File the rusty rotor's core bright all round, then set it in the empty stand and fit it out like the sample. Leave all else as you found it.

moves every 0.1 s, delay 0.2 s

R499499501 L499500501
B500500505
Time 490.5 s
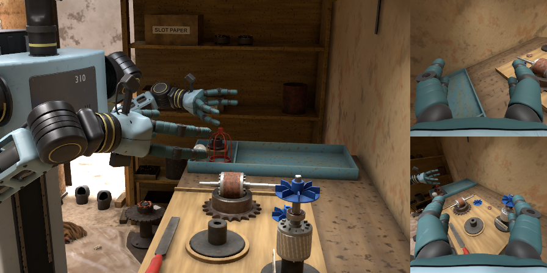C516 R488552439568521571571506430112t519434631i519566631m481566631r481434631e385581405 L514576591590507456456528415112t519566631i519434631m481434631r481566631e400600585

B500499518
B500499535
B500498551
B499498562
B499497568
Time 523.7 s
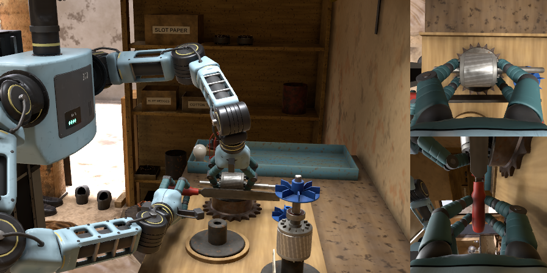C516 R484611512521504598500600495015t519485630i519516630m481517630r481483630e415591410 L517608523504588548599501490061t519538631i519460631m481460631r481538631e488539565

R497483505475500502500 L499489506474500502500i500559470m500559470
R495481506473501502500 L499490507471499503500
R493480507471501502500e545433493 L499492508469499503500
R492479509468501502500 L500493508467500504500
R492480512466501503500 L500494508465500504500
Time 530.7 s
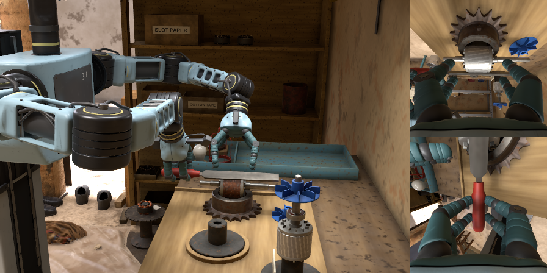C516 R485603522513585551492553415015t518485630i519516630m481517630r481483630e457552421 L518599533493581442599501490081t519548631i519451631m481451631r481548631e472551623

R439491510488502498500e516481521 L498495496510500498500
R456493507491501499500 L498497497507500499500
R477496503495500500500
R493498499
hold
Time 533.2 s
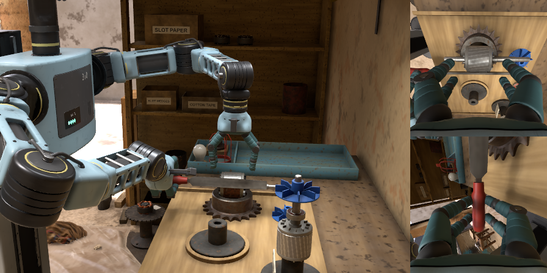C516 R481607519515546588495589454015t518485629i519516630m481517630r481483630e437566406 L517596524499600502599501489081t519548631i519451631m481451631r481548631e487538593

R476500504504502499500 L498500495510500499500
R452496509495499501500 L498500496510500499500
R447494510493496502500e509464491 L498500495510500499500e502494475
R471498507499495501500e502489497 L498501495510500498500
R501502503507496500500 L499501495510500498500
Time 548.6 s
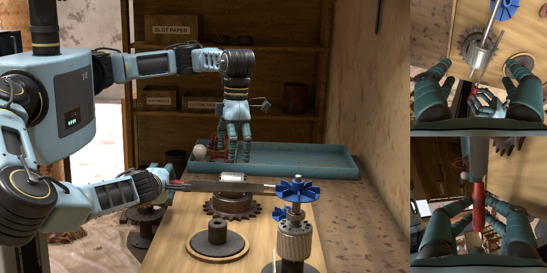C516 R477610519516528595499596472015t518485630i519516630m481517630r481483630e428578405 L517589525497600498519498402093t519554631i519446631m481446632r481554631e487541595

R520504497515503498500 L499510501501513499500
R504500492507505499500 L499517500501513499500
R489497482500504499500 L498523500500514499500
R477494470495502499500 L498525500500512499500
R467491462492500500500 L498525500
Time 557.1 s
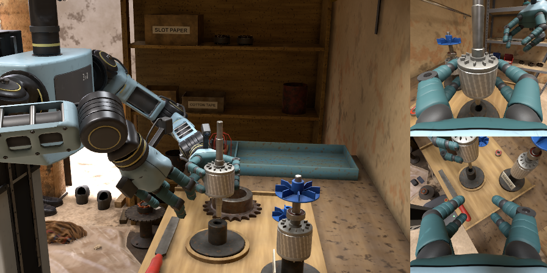C516 R486581435539577551579500439045t519469631i519530631m481531631r481469630e389543394 L507590477525500403403500475057t519535630i519462631m481462631r481536631e469588603

L498519502
L498520501
L498520501e499502497
L498519501
L499516502t500461486i500558468
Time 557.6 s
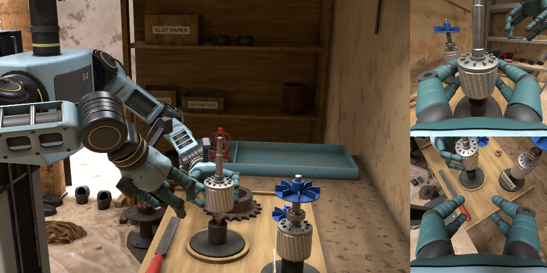C516 R486581435539577551579500439045t519469631i519530631m481531631r481469630e389543394 L507599477525500403403499475057t519535630i519462631m481462631r481536631e467591602

L499514501
L499506501
hold
hold
hold
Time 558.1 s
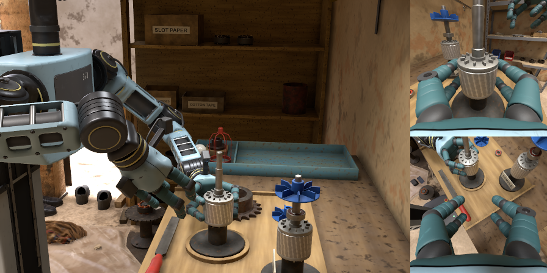C516 R486581435539577551579501439045t519469631i519530631m481531631r481469630e389543394 L507605477525500403403499475057t519535630i519462631m481462631r481535631e467592601

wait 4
L498498502t500479496i500534491m500534491r500467491
L498498503t500501500i500501500m500499500r500499500
Lt500502500i500498500m500498500r500502500
L498497505t500504500i500496500m500496500r500504500
L496497513t500510500i500491500m500491500r500511500
L494496523t500520500i500482499m500482499r500520499
L492491533t500515501i500486500m500486500r500516500
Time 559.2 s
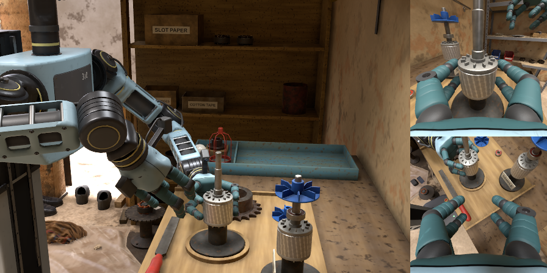C516 R486581435539576551579500439045t519469631i519530631m481531631r481469630e389542394 L506604478525500403403500475067t518541630i519458631m481457631r481540631e467591603

L491485537i500492500m500492500r500509500
L491482533t500501500m500499500
L493483524i500501500
L496488513t500499500
L498494506
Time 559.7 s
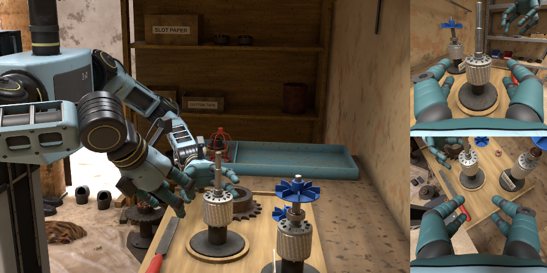C516 R486581436539576551579500439045t519469631i519530631m481531631r481469630e389543394 L503599492525500403403500475094t518555631i519445631m481445631r481555631e463585616

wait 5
L500500501
hold
hold
hold
L499488501t500495500i500505500m500504500r500495500
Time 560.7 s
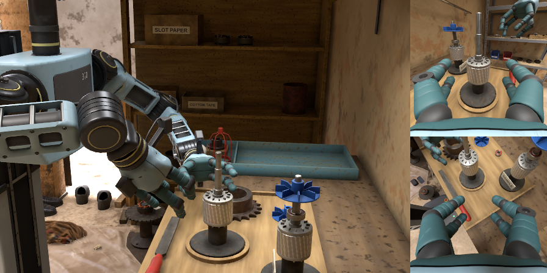C516 R486581435539577551579500439045t519469631i519530631m481531631r481469630e389543394 L503598493525500403403500475093t518555631i519446631m481446631r481555631e463584617

L499475501
L499456501t500495500i500505500m500504500
L500444500501500500500t500496500i500505500m500504500r500495500
L502435499502500501500t500499500i500501500m500501500r500499500
L509437497506498502500t500491501i500514501m500514501r500486501
L528457491515494506500t500499500i500501500m500503500r500498500
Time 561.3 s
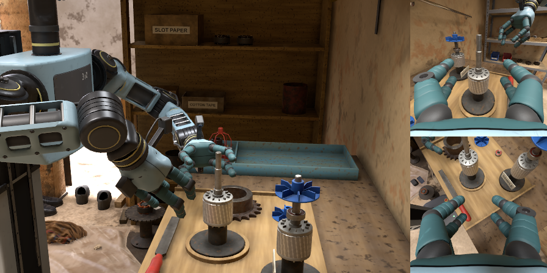C516 R486581435539577551579500439045t519469631i519530631m481531631r481469630e389543394 L503583493525501403403500475081t518549631i519451631m481450631r481549631e465580619

L548480484526490509500t500491500i500514500m500513500r500487500
L562492481531487512500t500503499i500496499m500497499r500504499
L568492482532486512500
L568488483526486511500t500505500
R498499501 L567485483521488509500m500496500
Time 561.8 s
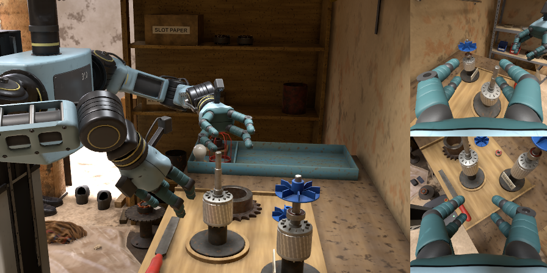C516 R486581435539577551579500439045t519469631i519530631m481531631r481469630e389543394 L521570487534532412407497463068t518543631i519459631m481458632r481542631e481566605

L566484486518487509500i500498500
L563485491519487509500
L549495498518487509500
L533510503516489507500
L517534505511493504500
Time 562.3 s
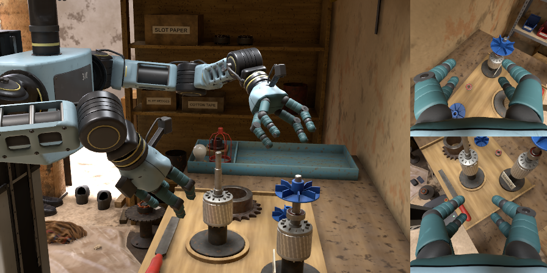C516 R486581435539577551579500439045t519469631i519530631m481531631r481469630e389542394 L550564482540563434415498447078t518547631i519453631m481453631r481547631e489549579

L508555505
L502569503502498500500
L500573502
L499571500
L499568499
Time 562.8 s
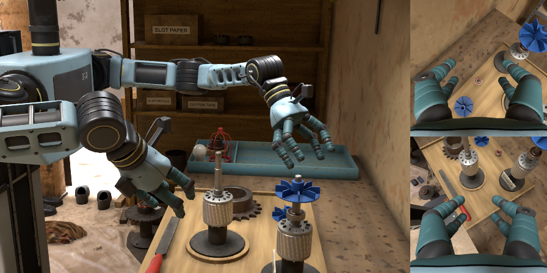C516 R486581436539577551579500439045t519469631i519530631m481531631r481469630e389542394 L556583483541573446420500440078t518547631i519453631m481453631r481547631e489555575

L501561498
L502552497
L503541497
L502529497
L501517499
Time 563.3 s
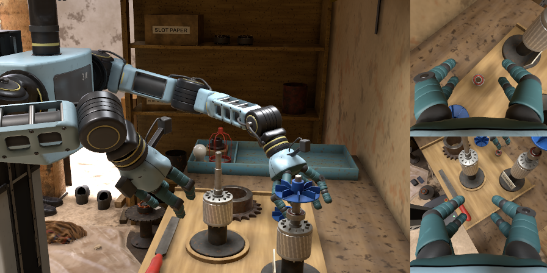C516 R486581435539577551579500439045t519469631i519530631m481531631r481469630e389542394 L557611482541573446420500440078t518547631i519453631m481453631r481547631e486566571

hold
hold
hold
L499506501t500495500i500506500m500505500r500493500
L498512501t500488500i500512500m500511500r500487500
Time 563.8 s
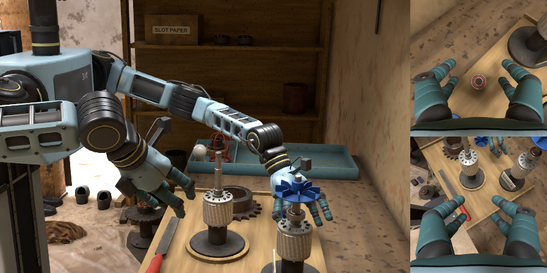C516 R486581435539577551579500439045t519469631i519530631m481531631r481469630e389542394 L558617481541573446420500440078t518547631i519453631m481453631r481547631e486568569

L498516501i500512500m500511500
L498515501t500489500i500512500m500511500r500488500
L499509501t500488500i500512500m500511500r500488500
Lt500488500i500512500m500512500r500488500
Lt500488500i500512500m500512500r500488500
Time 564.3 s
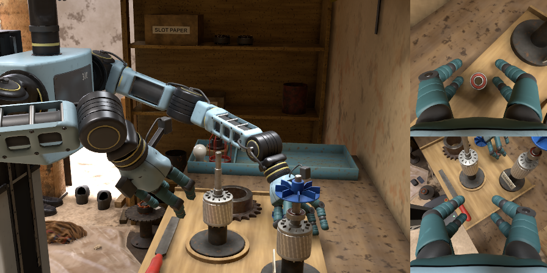C516 R486581435539577551579500439045t519469631i519530631m481531631r481469630e389542394 L557622481541573446420500440049t518533631i519467631m481465631r481532631e485570568

Lt500492500i500511500m500513500r500489500
L499501502t500494500i500505500m500508500r500495500
Lt500496500i500505500m500503500
Lt500497499i500504499m500506498r500495498
Lt500494498i500509497m500512496r500489497
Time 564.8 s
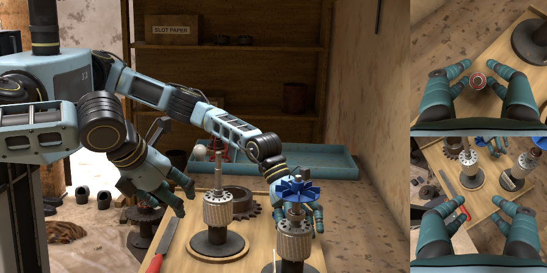C516 R486581435539577551579500439045t519469631i519530631m481531631r481469630e389543394 L557622481542573446420500440022t518519631i519481631m481475632r481523632e485570568

Lt500491496i500514494m500518494r500483494
Lm500518494r500483494
hold
L499496502i500503499
L498486502500501500500
L495471501
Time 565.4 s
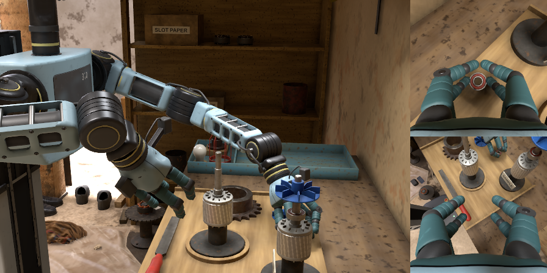C516 R486581435539576551579500439045t519469631i519530631m481531631r481469630e389543394 L557622481541573445420500440000t519510627i519494626m481477631r481522631e485570568

L489454500500503500500
L480443499500504500500
L472437498500506501500
L466436497500508501500
L463436497500509501500
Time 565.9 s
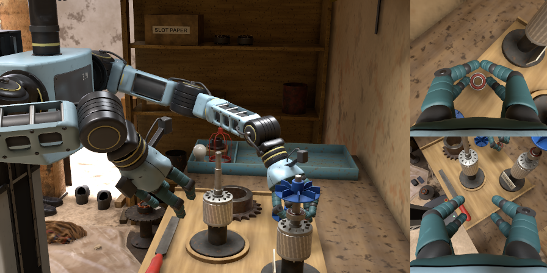C516 R486581435539576551579500439045t519469631i519530631m481531631r481469630e389542394 L553607480540573444418500442000t519510627i519494626m481477631r481522631e487563575

L461436497500509500500
L461436496500509500500
L460437496500509500500
L460439496500509501500
L458446496500508501500
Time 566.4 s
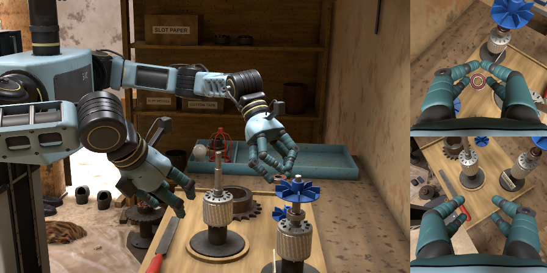C516 R486581435539576551579500439045t519469631i519530631m481531631r481469630e389542394 L538580478533573440412500453000t519510627i519494626m481477631r481522631e489552581

L454459495500506501500
L451475495
L451488495
L457499496
L469509497500501500500
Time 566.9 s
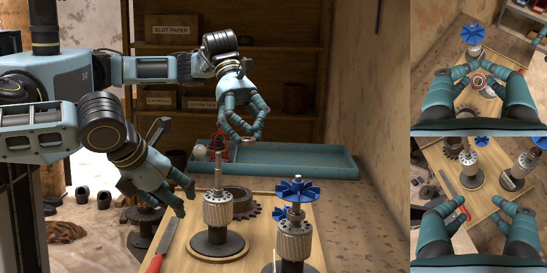C516 R486581435539576551579500439045t519469631i519530631m481531631r481469630e389543394 L519561476527573438408500460000t519510627i519494626m481477631r481522631e489545582

L481513499
hold
hold
L499501501
L499500501
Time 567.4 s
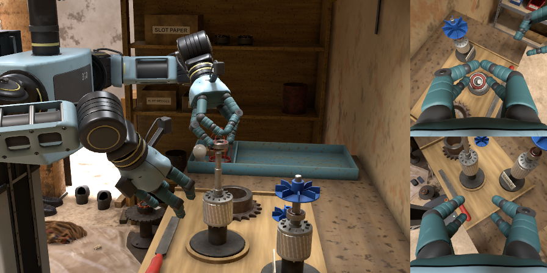C516 R486581435539577551579500439045t519469631i519530631m481531631r481469630e389543394 L508565474527573437408500461000t519510627i519494626m481477631r481522631e489546582

hold
hold
L498503501
L498507501
L498514501
L499518501
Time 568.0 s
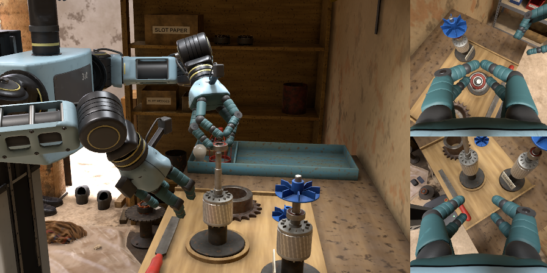C516 R486581435539577551579500439045t519469631i519530631m481531631r481469630e389543394 L508566474526573437408500461000t519510627i519494626m481477631r481522631e489547582

L499521501
L499521501
L499518501
L499514501
L498509502
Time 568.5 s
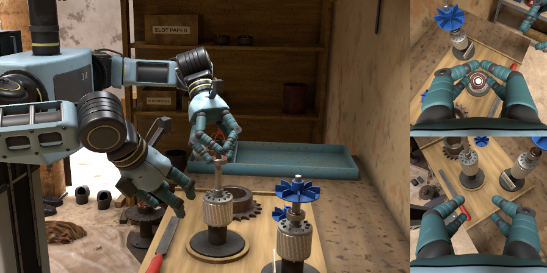C516 R486581435539577551579500439045t519469631i519530631m481531631r481469630e389543394 L508574474527573437408500461000t519510627i519494626m481477631r481522631e489551583

hold
hold
L499501501
hold
L499499501
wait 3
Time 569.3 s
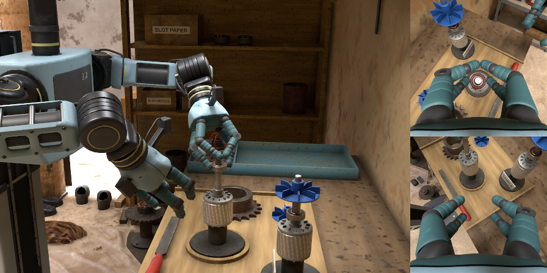C516 R486581435539577551579500439045t519469631i519530631m481531631r481469630e389543394 L508576474526573437408500461000t519510627i519494626m481477631r481521631e489552583

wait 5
Lt500502501i500497501m500515496r500486496
L499500501t500508502i500490503m500508498r500494498
Lt500514504i500483505m500500499r500502500
Lt500514503i500482504m500498500r500504500
Lr500504500
Li500493501m500499500
hold
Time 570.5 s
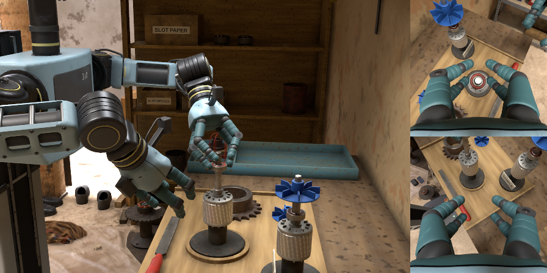C516 R486581435539577551579500439045t519469631i519530631m481531631r481469630e389543394 L508577474526573437408500461028t518523631i519479630m481475631r481524631e489552583

hold
L499497502
L499493502r500499500
L499489503m500501500
L499487502
L499490502
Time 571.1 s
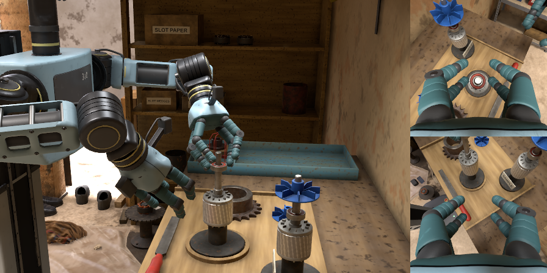C516 R486581435539577551579500439045t519469631i519530631m481531631r481469630e389543394 L508575474527573437408500461035t518526631i519475631m481474631r481526631e489551583

hold
hold
hold
L500500501t500495500i500505500m500505500r500495500
hold
L500501501t500495500
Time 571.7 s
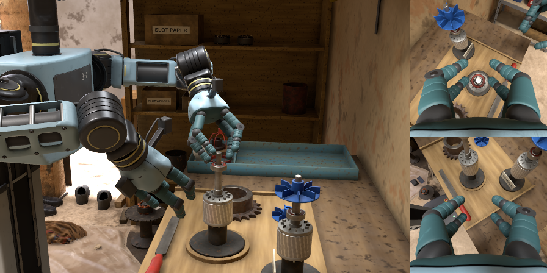C516 R486581435539577551579500439045t519469631i519530631m481531631r481469630e389543394 L508572474526573437408500461035t518526631i519475631m481475631r481525631e489550583

L499502501t500495500i500505500m500505500r500495500
L499505502t500495500i500504500m500505500r500495500
L499507502i500504500
L499509502t500491497i500513496m500513496r500487496
L499510501t500499500i500502500m500502500r500498500
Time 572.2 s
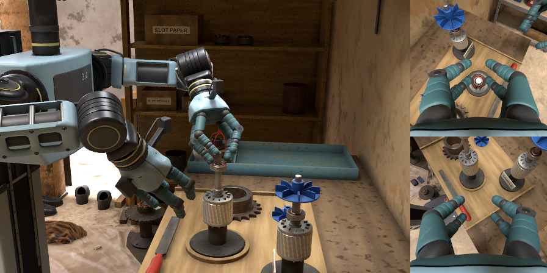C516 R486581435539577551579500439045t519469631i519530631m481531631r481469630e389543394 L508574474526573437408500461020t518518631i519482631m481482631r481518631e489551583

L499513501t500492497i500512496m500513496r500487496
L500517501t500503502i500496502m500500501r500500501
L501520501t500503501m500501501
L501524501
L501527501
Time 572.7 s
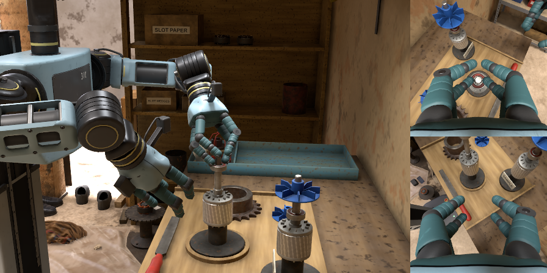C516 R485581436539576551579500439045t519469631i519530631m481531631r481469630e389542394 L508575474527572437408501461007t518512630i519489629m481483631r481515630e489552584

L502525500r500501502
L502524500500500501500m500502501
L501522501
L501522500
L501522500
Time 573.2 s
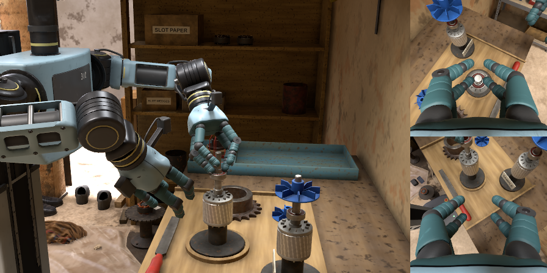C516 R485581436539576551579500439045t519469631i519530631m481531631r481469630e389543394 L508580474527573437408500461015t518516631i519485631m481484631r481516631e489554584

L501523500
L501522500
hold
hold
L501512500
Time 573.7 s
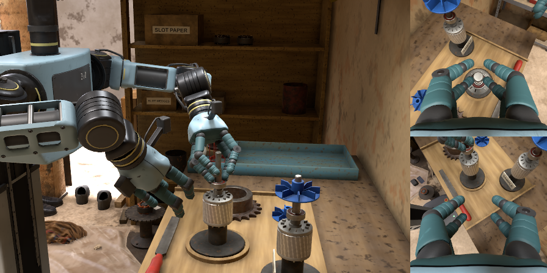C516 R485581436539576551579500439045t519469631i519530631m481531631r481469630e389543394 L508585474527573437408500461015t518516631i519485631m481484631r481516631e488557585

hold
hold
L501500500t500512500i500488500m500488501r500513501
L500488502t500524500i500476500m500472500r500529500
L497470509i500477500m500467499r500534499
L494453518m500476499r500521499
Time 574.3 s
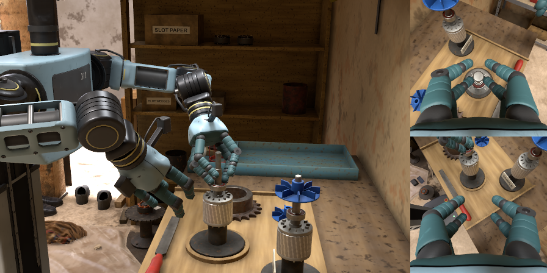C516 R486581435539577551579500439045t519469631i519530631m481531631r481469630e389543394 L508585474526573437408500461033t518526631i519476632m481477632r481524632e488556584

L495450531m500493499r500505499
L503459538500500500500m500502500r500497500
L520487539m500504500r500495500
L536514535501499501500m500503500r500497500
L546534533m500502500
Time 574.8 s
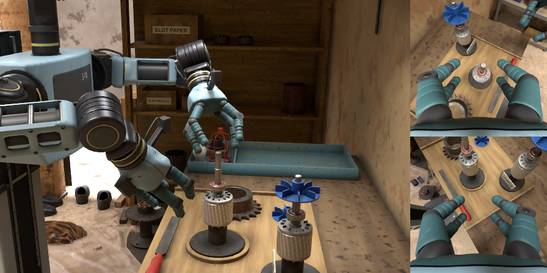C516 R485581436539576551579500439045t519469631i519530631m481531631r481469630e389543394 L509568486527573437408500461063t518540631i519461631m481458631r481542631e487550594

L549540532
L548541532501499500500
L548541532
L548541532
L548541531501499500500
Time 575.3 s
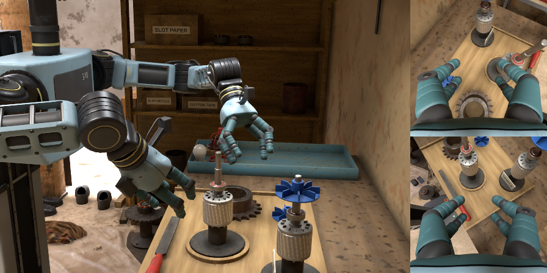C516 R486581435539577551579500439045t519469631i519530631m481531631r481469630e389542394 L530584500526574438408499460063t518540631i519460631m481459631r481541631e484557602

L546542529
L542542526
L533542518501499499500
L523540510
L514534502
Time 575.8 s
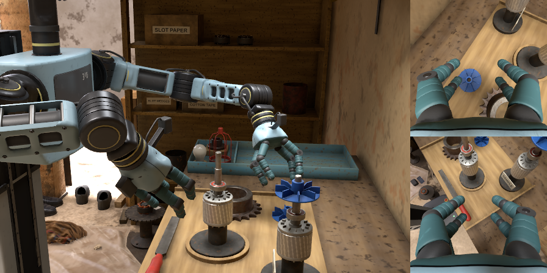C516 R486581435539577551579500439045t519469631i519530631m481531631r481469630e389542394 L549603511526575439408499460063t518540631i519460631m481460631r481541631e483564602

L506527498
L502516498
hold
hold
hold
